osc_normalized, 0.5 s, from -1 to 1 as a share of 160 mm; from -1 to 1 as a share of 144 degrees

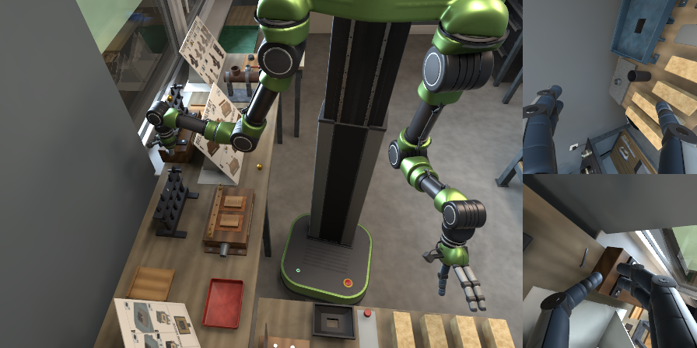R 66 -761 185, -29 -47 -83, -50 -67 55, 20, tips 0 -19 146, 12 18 147, -12 17 147. L 469 357 275, 78 28 -56, -50 -27 -83, 126, tips 0 75 145, 12 -74 147, -12 -74 147. Base. Camera 915 0 1214, -60 -23 -77, -29 96 -6

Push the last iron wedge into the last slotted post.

[-0.032, -0.006, -0.516, 0.063, -0.046, -0.190, 0.68, 0.000, 0.000, 0.000, 0.000, 0.000, 0.000, 0.000, 0.000, 0.000, -0.001, -0.002, 0.001, 0.000, 0.000, 0.000, -1.00, 0.000, 0.000, 0.000, 0.000, 0.000, 0.000, 0.000, 0.000, 0.000, 0.000, 0.000, 0.000]
